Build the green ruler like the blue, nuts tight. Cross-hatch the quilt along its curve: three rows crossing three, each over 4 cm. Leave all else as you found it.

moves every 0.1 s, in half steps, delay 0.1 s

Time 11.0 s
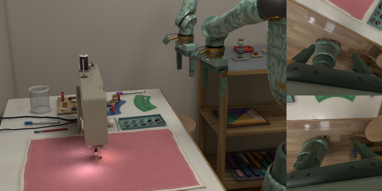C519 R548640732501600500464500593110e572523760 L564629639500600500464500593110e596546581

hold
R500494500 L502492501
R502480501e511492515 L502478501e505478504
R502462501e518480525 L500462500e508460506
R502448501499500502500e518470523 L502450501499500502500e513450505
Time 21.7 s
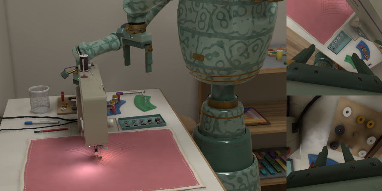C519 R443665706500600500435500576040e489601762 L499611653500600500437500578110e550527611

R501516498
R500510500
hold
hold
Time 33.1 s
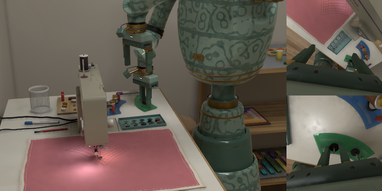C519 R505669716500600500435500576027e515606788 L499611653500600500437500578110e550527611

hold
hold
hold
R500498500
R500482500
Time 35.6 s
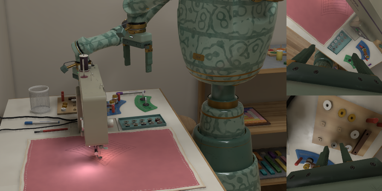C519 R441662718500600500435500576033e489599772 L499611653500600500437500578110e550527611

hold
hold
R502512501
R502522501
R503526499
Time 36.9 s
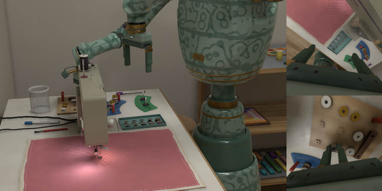C519 R442668718500600500435500576019e490600770 L499611653500600500437500578110e550527611

R500496500
R500476500e500500504
R504452502
R525440507
R549440512
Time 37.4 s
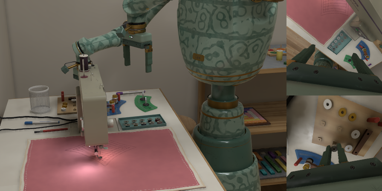C519 R442661718499600500435500576019e490600772 L499611653501600500437500578110e550527611

R578456520
R600478525
R612492528e543488566
R614498529e546488561
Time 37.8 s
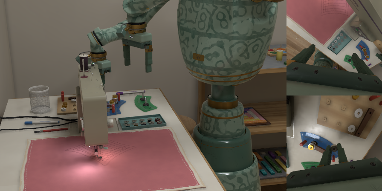C519 R459654723499600500435499576019e494596784 L499611653501600500437500578110e550527611

R611500530e546488556
R611504530e548488551
R614508529
R610510527
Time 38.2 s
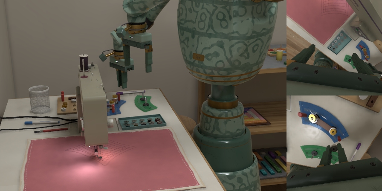C519 R483654729500600500435500576019e504594797 L499611653501600500437500578110e550527611

R595514523
R573516518
R541516511
R516514504
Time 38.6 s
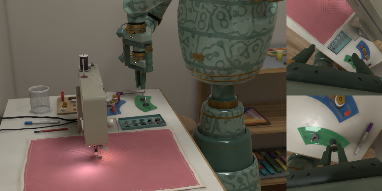C519 R501657733500600500435500576019e514592804 L499611653500600500437500578110e550527611

R502510501
R500504500500498500500
hold
R500500500
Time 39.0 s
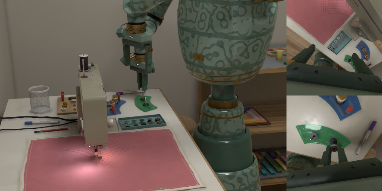C519 R502658734500600500435500576019e515592804 L499611653500600500437500578110e550527611

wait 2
R501506498
R503512497
R503516499
R500520500
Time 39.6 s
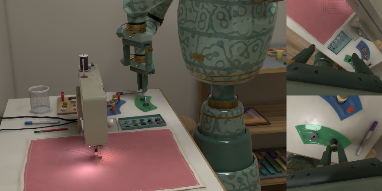C519 R502660733500600500435500576019e516593803 L499611653500600500437500578110e550527611

R500534500
R501542498
R501530498
R500512500500500500512
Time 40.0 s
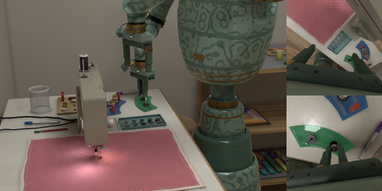C519 R502667733500600500435500576019e518595802 L499611653500600500437500578110e550527611

hold
hold
hold
R502496501
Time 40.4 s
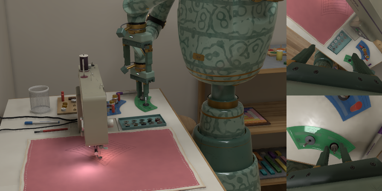C519 R502668733500600500435500576031e518596801 L499611653500600500437500578110e550527611

R502478501
R498458499e495492507
R480446491
R455444483500498500500
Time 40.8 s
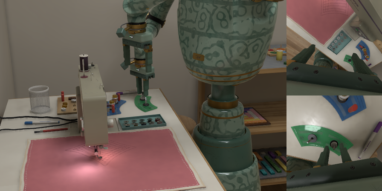C519 R501662733501600500435500576031e518595802 L499611653500600500437500578110e550527611

R427462473500480500500
R410484466500460500500
R403492463500452500500
R403492463500452500503e448510449
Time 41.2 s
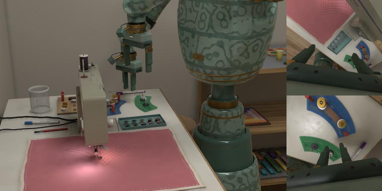C519 R485656727500600500422500562031e506594798 L499611653500600500437500578110e550527611

R400494464500450500500e454510445
R403496463500450500500e456510444
R401496462498450499500e456508440
R403498463498450499500
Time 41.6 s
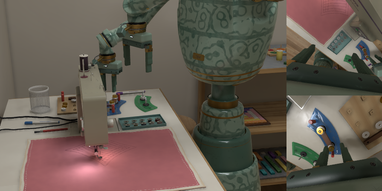C519 R464655719501600500404500529034e495596786 L499611653500600500437500578110e550527611

R402500465499450502500
R402502465499450502500
R401504462499450502500
R403506463499450502500
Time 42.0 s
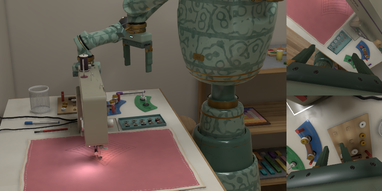C519 R443655711501600500400501493034e486597771 L499610653500600500437500578110e550527611

R405506464499450502500
R409510468499450502500
R436524477499452502500
R462538486498454504500
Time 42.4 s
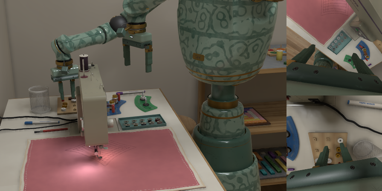C519 R423657704502600500410501457034e478592752 L499611653500600500437500578110e550527611

R485534494498470504500
R496522498
R501512503
R501506503
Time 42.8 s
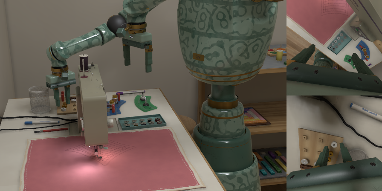C519 R420663702500600500419500442034e476590744 L499611653500600500437500578110e550527611

hold
hold
hold
R500510500
R500522500
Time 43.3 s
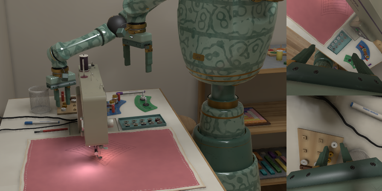C519 R420664702500600500419500442034e476591744 L499611653500600500437500578110e550527611

R503526499
R503522499
R502512501
hold
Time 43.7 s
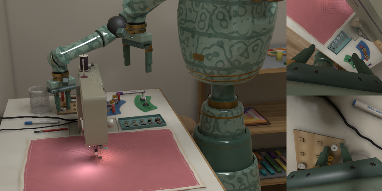C519 R420669702500600500419500442034e477591741 L499611653500600500437500578110e550527611

R500500500
hold
hold
R502498501500500500482
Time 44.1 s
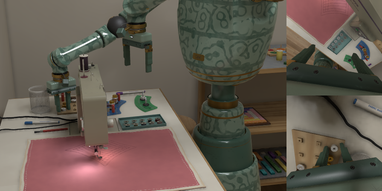C519 R420669702500600500419500442034e477591741 L499611653500600500437500578110e550527611

hold
hold
hold
R500496500
R500478500
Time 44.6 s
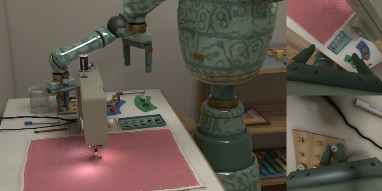C519 R420669702500600500419500442019e477591741 L499611653500600500437500578110e550527611

R503458499
R510436502500504500500
R524426504501508498500
R556448511501516498500
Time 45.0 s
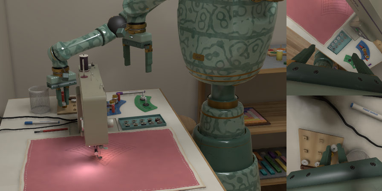C519 R420661702499600500418499443019e477591747 L499611653501600500437500578110e550527611

R586476513501524498500
R602492515501528498500
R604494516501528498500
R606496517501530498500
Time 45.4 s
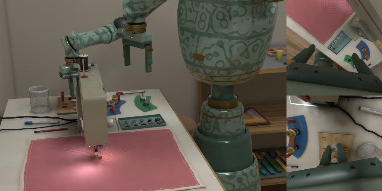C519 R436654705499600500410499456019e482595761 L499611653501600500437500578110e550527611

R604498516501530498500
R604500516501530498500e535510550
R606500517501530498500e538510544
R606502517501530498500e535508541
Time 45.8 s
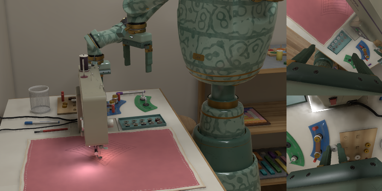C519 R458653708499600500403499476019e489598774 L499611653501600500437500578110e550527611

R606504517501530498500e534508536
R602506515501530498500e536510533
R604506516500530500500e540510528
R604506516500530500500e544512525
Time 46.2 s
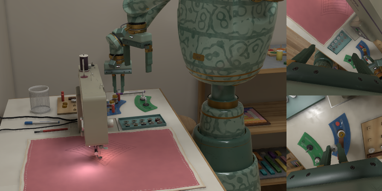C519 R480654712500600500400500498019e497599782 L499611653501600500437500578110e550527611

R602508515501528498500e547514522
R584512512501524498500e546514515
R563514510500518500500e539512510
R534516506500510500500
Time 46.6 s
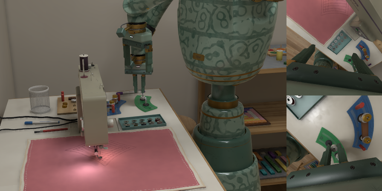C519 R500655715500600500402500519019e506602787 L499610653500600500437500578110e550527611

R512514503
R500508500
R500504500
hold
